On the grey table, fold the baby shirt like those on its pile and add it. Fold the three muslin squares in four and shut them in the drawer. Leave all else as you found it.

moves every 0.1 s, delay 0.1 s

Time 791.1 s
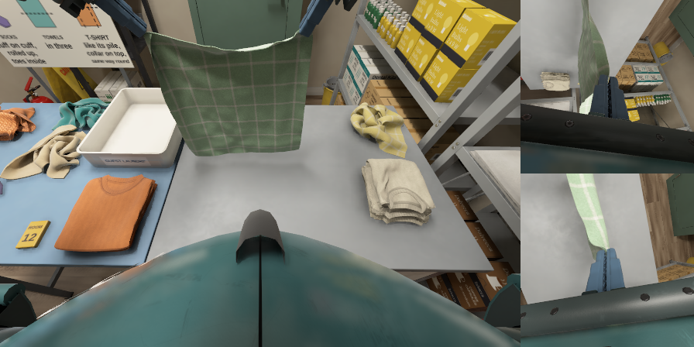C553 R521540363466589530505470595002e594511300 L444540363549582530492470595002e385525286 E500553

hold
hold
hold
hold
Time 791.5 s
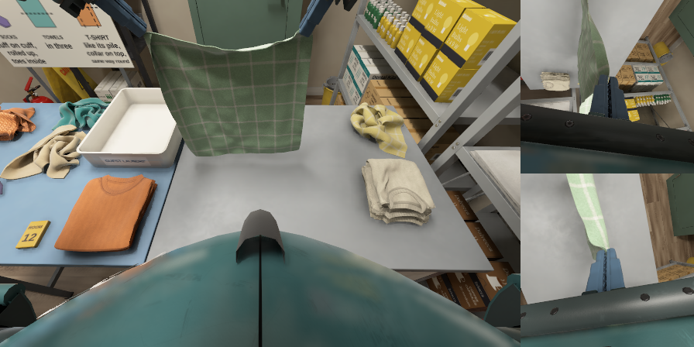C553 R521540363466589530505470595002e594511300 L444540363549582530492470595002e385525286 E500553

hold
hold
hold
hold
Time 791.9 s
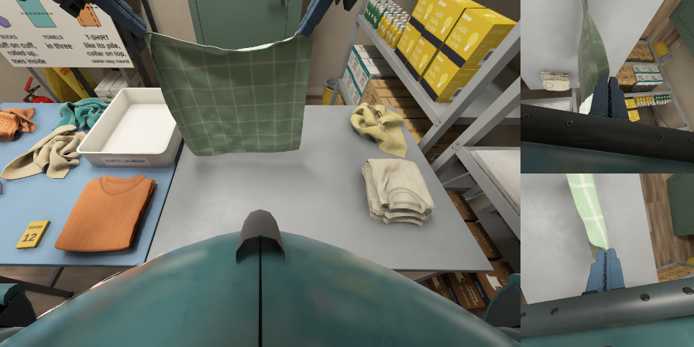C553 R521540363466589530505470595002e594511300 L444540363549582530492470595002e385525286 E500553

hold
hold
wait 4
R501503500500500499500 L499501499499499501500
R501506499499500499500 L498502499499499502500
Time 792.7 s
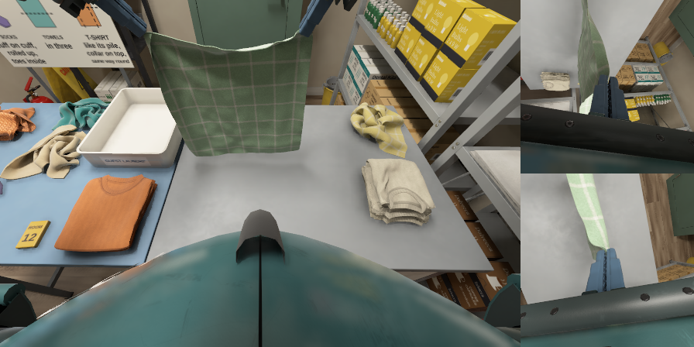C553 R521540363466589530505470595002e594511300 L444540363548582530491471595002e385525286 E500553

R501508498499500498500 L497503498499500503500
R501509498499500498500 L497504498499500503500
R501509498499500498500 L497504498499500503500
R501508498 L497504498499500503500
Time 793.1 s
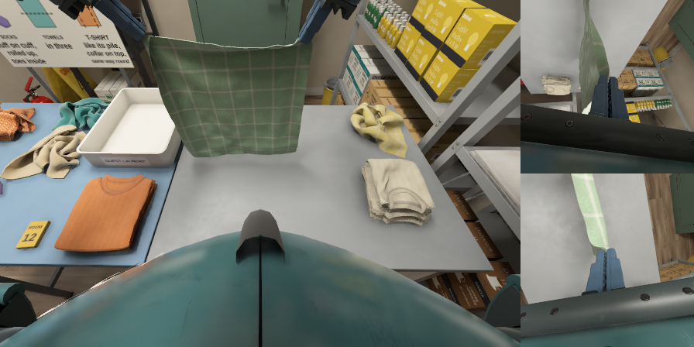C553 R521544362468590529504471596002e594512300 L443541362545585529493472596002e385524286 E500553

R501507497499501499500 L499504497499500502500
R500507496 L500504496
R500506496499500500500 L499505495499500500500
R500505495 L499505495498500500500
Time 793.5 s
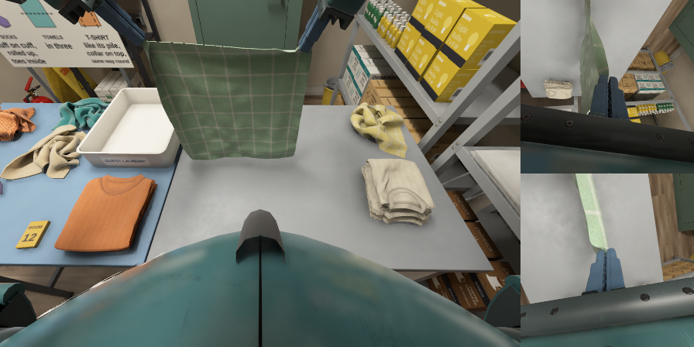C553 R521547361469591528504472596002e595513300 L442543361543586528493472596002e384525285 E500553

R500504494498500500500 L500505494
R501504494 L501505493
R500504493499500500500 L500505493499500500500
R500504492499499500500 L500505493
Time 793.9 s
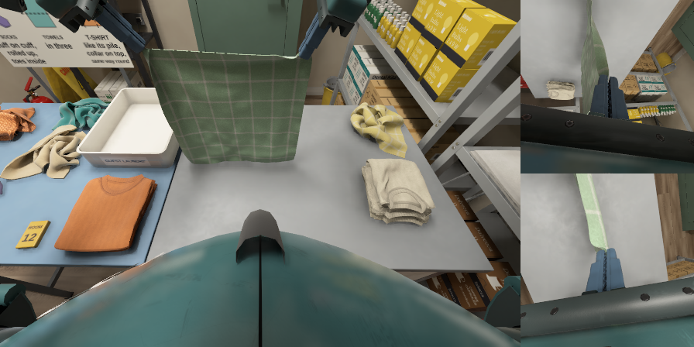C553 R521549358469591526504474596002e597514300 L443546358543586526494474596002e383526284 E500553

R500504492498499500500 L500505492498500500500
R500504491498500500500 L500504491498500500500
R500504489498500500500 L500504489498500500500
R501504488498500500500 L500503487498501500500
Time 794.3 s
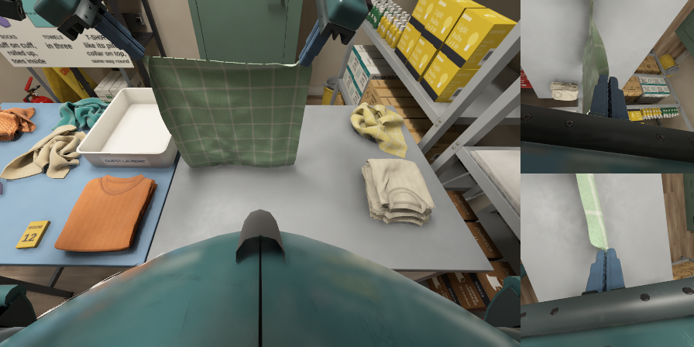C553 R521551354469592524503476597002e598515299 L443547354543587524494476597002e381527282 E500553

R500504487497500500500e504497496 L500503486497501500500
R500504486497500500500 L500504486
R500503485497499500500 L499504486497500500500
R501503485 L500503486497501500500
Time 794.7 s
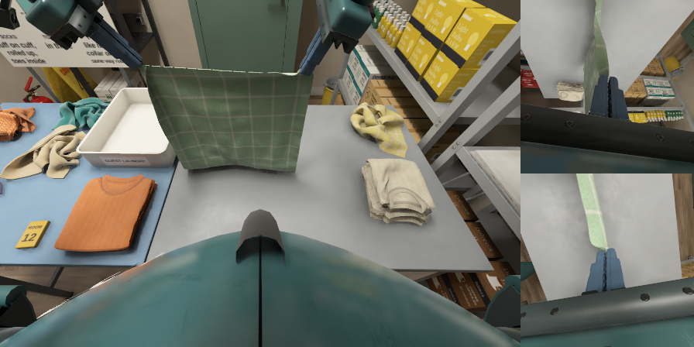C553 R521552348469593520502480598002e600514297 L443549348543588520495480598002e379528279 E500553

R501504485497500500500 L500504485497501500500
R500505485497500499500 L500505485497500500500
R500505485497499499500 L500505484497500500500
R500505485497500500500 L500505484497501500500
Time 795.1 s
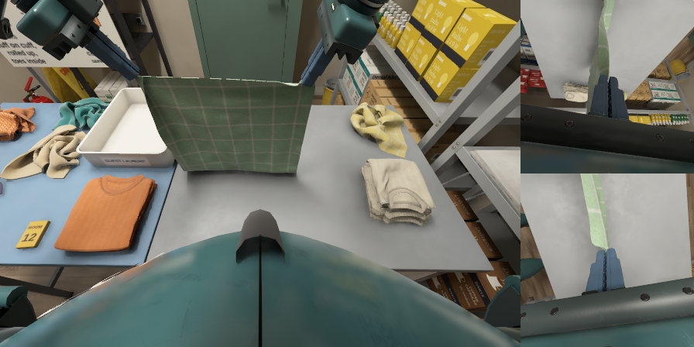C553 R521554341469594516502484599002e602515296 L443551341544589516495484599002e377529276 E500553

R500506484496500500500 L500506484497501500500
R500507483496499500500 L500507484496501500500e495499491
R500507483496499500500 L500507483496501500500
R501507483496499500500 L500507483496501500500
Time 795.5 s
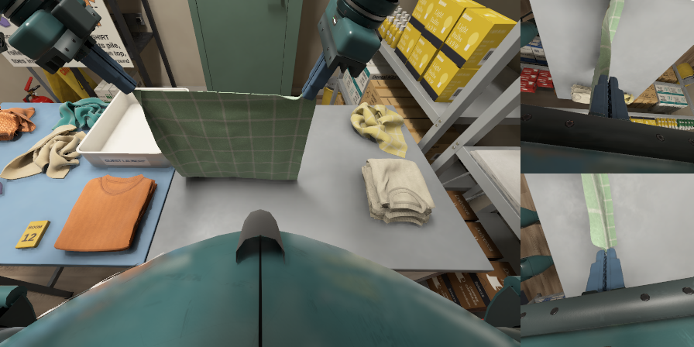C553 R521557335469594511501489599002e604516295 L443553335544589512497488599002e375529272 E500553

R501508482496500500500 L500508483496501500500
R500509482496500500500e505500496 L499509483496501500500
R500510482496499500500 L499509482496501500500
R500509482496499500500 L500510481496501500500
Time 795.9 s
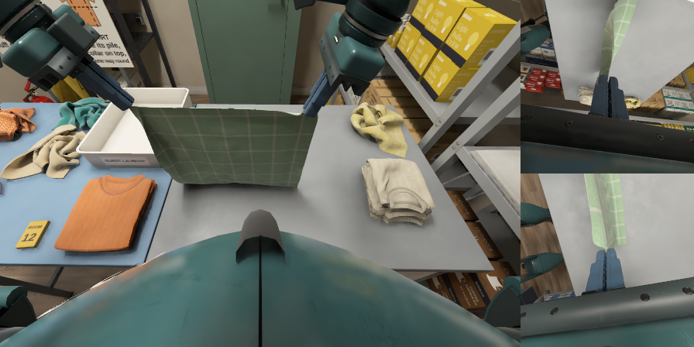C553 R521561326469595505500495600002e607517293 L443558326544590506498495600002e373531269 E500553

R500511482495499500500 L500511481496501500500
R500512481495499500500 L500512481495501500500
R501513481496500499500 L500512481495501500500
R501513481496500499500 L500513481495501501500
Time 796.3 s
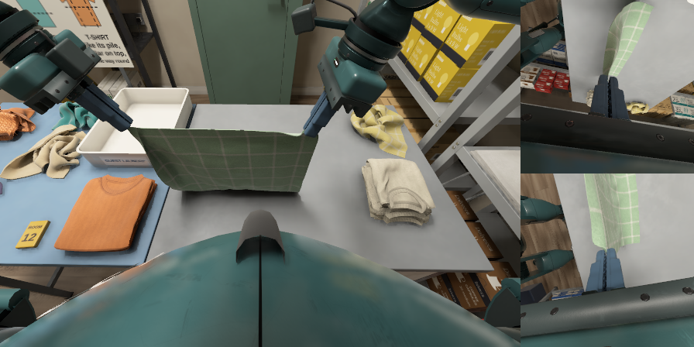C553 R522566318469595499500501600002e608520293 L443563318544590499500501600002e371533264 E500553

R500513481495499500500 L500513481496501500500
R500513481495499500500 L500513481496501500500
R501513482496499500500e504502497 L500513482496501500500
R501513482496499500500 L500513482496501500500
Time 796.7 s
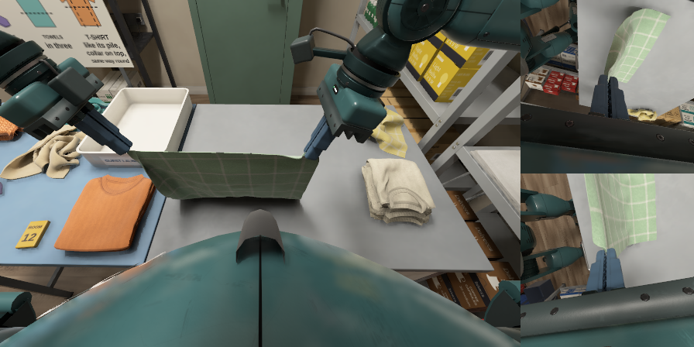C553 R522572310469595493498507600002e610522292 L443569310544590494501507600002e369535260 E500553

R500513483496499500500 L500513483496501500500
R500514483496500500500 L500514483495501500500
R500514482496500500500 L499514482495501500500
R500514482496499500500 L500514482496501500500
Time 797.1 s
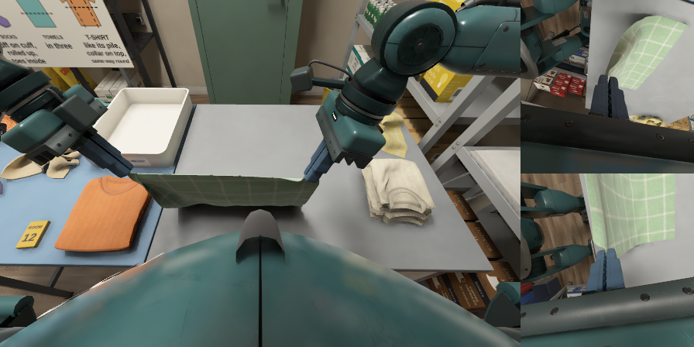C553 R522577303469594488498512599002e611524291 L443574303544589488502512599002e368536256 E500553

R500515482496499500500 L500514482497501500500
R501515483496499500500 L500514483497501500500
R501513485496500500500 L499514484496501500500
R500512486497500500500 L500512486496501500500
